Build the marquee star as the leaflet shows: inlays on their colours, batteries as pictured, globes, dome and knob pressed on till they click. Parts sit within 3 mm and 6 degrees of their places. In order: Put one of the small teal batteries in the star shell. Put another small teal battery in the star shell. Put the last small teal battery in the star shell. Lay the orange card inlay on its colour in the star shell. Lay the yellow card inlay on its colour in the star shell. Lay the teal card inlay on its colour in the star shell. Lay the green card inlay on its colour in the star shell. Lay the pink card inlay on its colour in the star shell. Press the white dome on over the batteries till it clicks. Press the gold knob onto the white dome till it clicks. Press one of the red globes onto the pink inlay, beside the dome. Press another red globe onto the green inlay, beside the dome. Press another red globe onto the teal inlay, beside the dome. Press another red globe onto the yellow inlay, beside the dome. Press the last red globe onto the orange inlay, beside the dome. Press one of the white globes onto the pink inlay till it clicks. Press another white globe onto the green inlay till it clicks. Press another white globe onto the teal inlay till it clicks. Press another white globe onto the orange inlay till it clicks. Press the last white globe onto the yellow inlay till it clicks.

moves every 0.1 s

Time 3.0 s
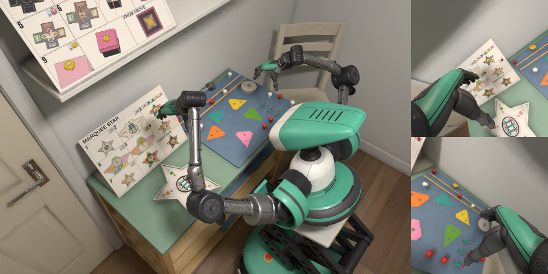C551 R560733513499600500427499569096t515488623i521606624m504606625r487607622l472604602e650728514 L465711433500600500574500433096t515512623i521394624m504394625r487393622l472396602e490717353

hold
Rm500498500
Ri498500500m500481499r500489501l500498501
Ri496500500m500456485r500458494l502476507
Ri495500500m502445462r502437467l506446496
Rm502460457r503451448l507440468
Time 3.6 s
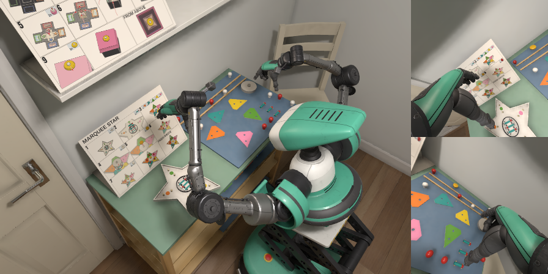C551 R560733513499600500427499569075t515488623i517605624m505552598r489549601l476561605e650728514 L465711433500600500574500433096t515512623i521394624m504394625r487393622l472396602e490717353

Ri498500500m502484470l505463455
Rm501496488l501490466
Rm500499494l500500486
Rm500500495r500500495l500501494
R501496499 L501496499
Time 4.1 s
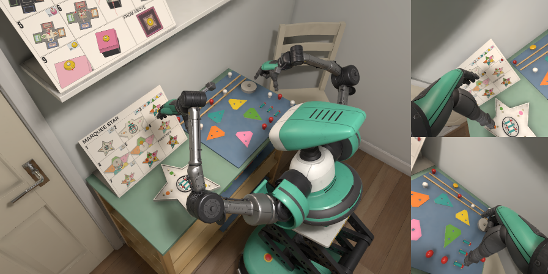C551 R560733513499600500427499569072t515488623i515605624m506543576r490540569l478538562e650728514 L465711433500600500574500433096t515512623i521394624m504394625r487393622l472396602e490717353

R502488498e496498502 L502488498e496500507
R502479498501500501500e494492502 L503479497501500501500e495495510
R502473498e496485499 L503473498e498488510
R502473498e494484499 L502472498e500486513
R501477499e496484498 L500477500e501486510
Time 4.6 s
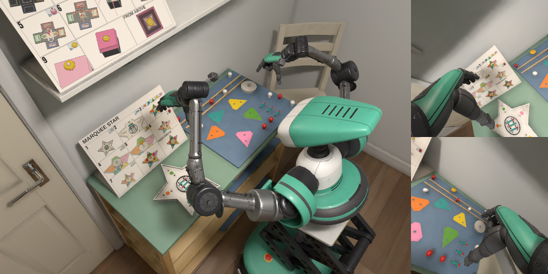C551 R561720512498600501427498569072t515488623i515606624m506544574r490540566l479539560e647722515 L466697432499600501574501433096t515512623i521394624m504394625r487393622l472396602e489712358

R499479501500500500500e499482497 L499480501e502484506
R499479500e500480496 L500480501e503483505
R500478500e500479496 L500478500e504482506
R500482500e501483496 L500482500e503485505
R499483501e498483496 L498484501e503486506
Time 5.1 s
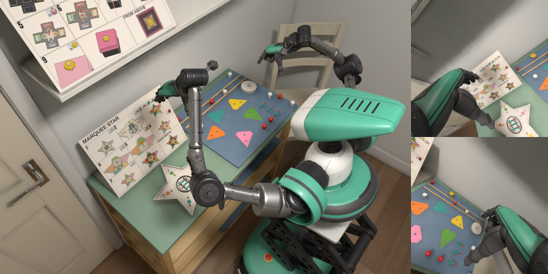C551 R561709512498600501427498569072t515488623i515606624m506544574r490540566l479539560e647712513 L466687432499600501574501433096t515512623i521394624m504394625r487393622l472396602e491704361

R498484502e499484496 L498484503e503487508
R499489502499500499500e500486496 L498490502499500499500e503492508
R499497501e499495498 L498497502e500499508
L498502501e500503504
R499503501e498504501 Le499505504
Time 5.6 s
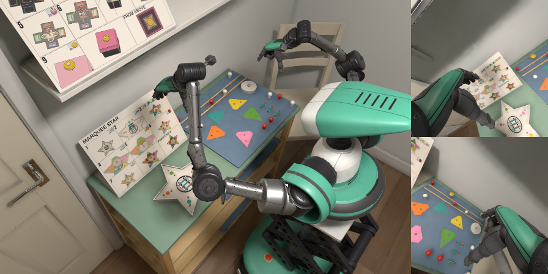C551 R560706513499600500427500569072t515488623i515606624m506544574r490540566l479539560e647707511 L465684433500600500574500433096t515512623i521394624m504394625r487393622l472396602e492701364

hold
hold
L502496499
B500502507
B500505520
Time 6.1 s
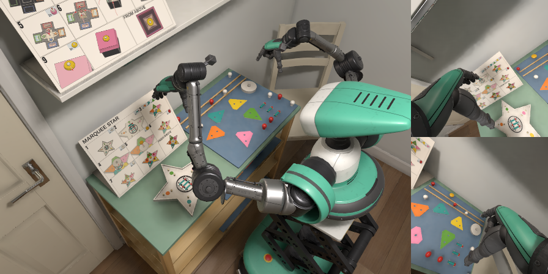C551 R560706513499600500427500568072t515488623i515606624m506544574r490540566l479539560e645708512 L465684432500600500574500433096t515512623i521394624m504394625r487393622l472396602e492701364

B501509534
B501512547
B501515558
B500518567
B500519572
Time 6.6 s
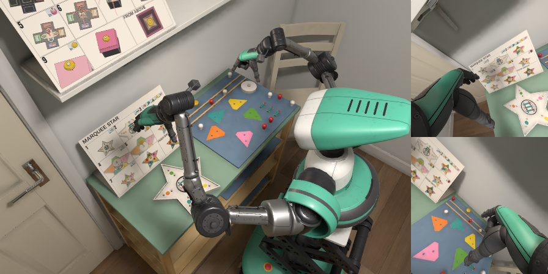C551 R529706493499600499414500551072t515488623i515606624m506544574r490540566l479539560e617708510 L453684394500600499587500450096t515512623i521394624m504394625r487393622l472396602e493701337

B500519574
B501519572
B501518567
B501515558
B501512547
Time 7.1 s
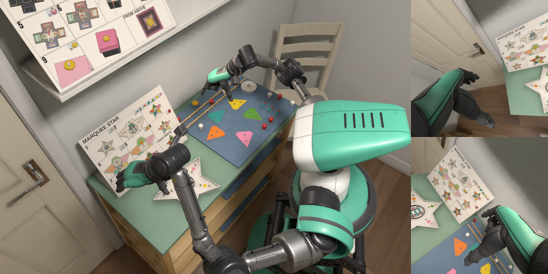C551 R501706464500600500405500531072t515488623i515606624m506544574r490540566l479539560e580707500 L449684351500600500596500471096t515512623i521394624m504394625r487393622l472396602e503701301

B501509534
B500505519
hold
hold
hold
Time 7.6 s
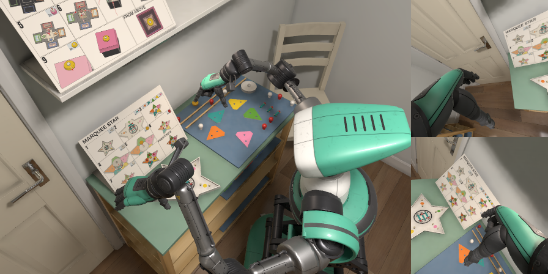C551 R495706456499600500403500524072t515488623i515606624m506544574r490540566l479539560e571707496 L451684339500600500597500477096t515512623i521394624m504394625r487393622l472396602e507701293

hold
hold
R500499499
hold
hold
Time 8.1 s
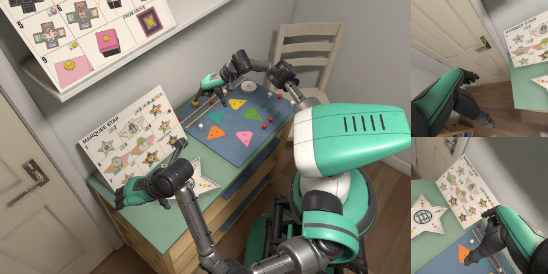C551 R495706456499600500403500524072t515488623i515606624m506544574r490540566l479539560e571707496 L450684339500600500597500477096t515512623i521394624m504394625r487393622l472396602e507701293

L505500496e504498492
L511500489500499500500e509496483
L522498479500497500500e516496471
L531498471500496500500e526495462
L537499464500495500500e533495457
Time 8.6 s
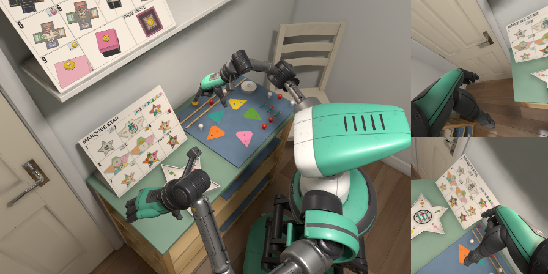C551 R495706456500600499403500524072t515488623i515606624m506544574r490540566l479539560e571707496 L459684331500600499598500481096t515512623i521394624m504394625r487393622l472396602e514699281

L540499462500495500500e537497458
L541500461500495499500e538498463
R500499500 L541499461500495499500e536503468
L539499463501495499500
L534499467500496500500e527508480
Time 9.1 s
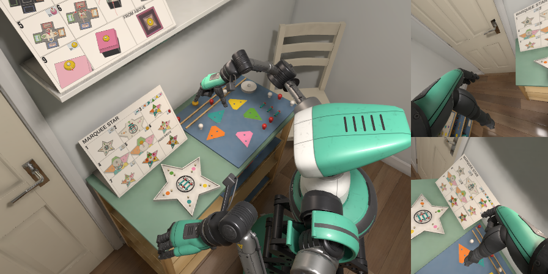C551 R495706456499600500403500524072t515488623i515606624m506544574r490540566l479539560e571707496 L482684309500600500600500491096t515512623i521394624m504394625r487393622l472396602e533700262

L524499476500497500500e522504486
L515499485500498499500e514501492
L507499494e508499496
Le503498499
hold
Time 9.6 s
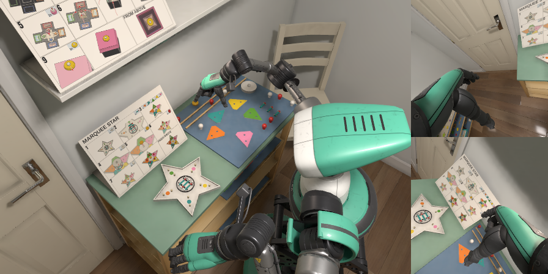C551 R495706456499600500403500524072t515488623i515606624m506544574r490540566l479539560e571708496 L487684304500600500600500493096t515512623i521394624m504394625r487393622l472396602e541701258

hold
hold
hold
L501499500
L501499499
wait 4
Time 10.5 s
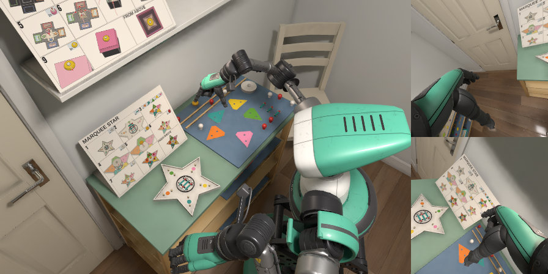C551 R495706456499600500403500524072t515488623i515606624m506544574r490540566l479539560e571708496 L487684304500600500600500493096t515512623i521394624m504394625r487393622l472396602e540701258

R500500499498500500500
R500502497496501500500
R500504495493502501500
R500505492490503501500e507501503
R500505489486505500500e510499504
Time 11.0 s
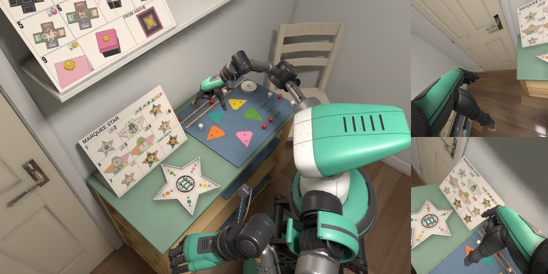C551 R495708453498599490404501527072t515488623i515606624m506544574r490540566l479539560e572708497 L487684304500600500600500493096t515512623i521394624m504394625r487393622l472396602e540701258

R500505487482506500500e510502504
R500506485479507499500e510504504
R501506483476508498500e513505505
R502504482472510497500e515504505
R503502481469513496500e519504506
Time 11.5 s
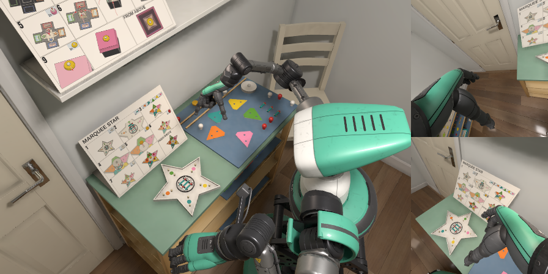C551 R495710442496584447410520538072t515488623i515606624m506544574r490540566l479539560e579710499 L487684304500600500600500493096t515512623i521394624m504394625r487393622l472396602e541701258

R503500481466515494500e518505505
R502495482462516491500e520505505
R502492484458518488500e523504505
R502487488455520486500
R500484494452522483500
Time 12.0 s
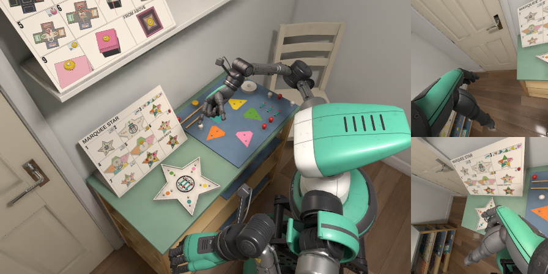C551 R495704432481528406431565533072t515488623i515606624m506544574r490540566l479539560e590713502 L488684304500600500600500493096t515512623i521394624m504394625r487393622l472396602e541701258

R498481500450523479500
R496480508447523476500
R494480518444524474500
R492483528442525472500
R491487537439525471500
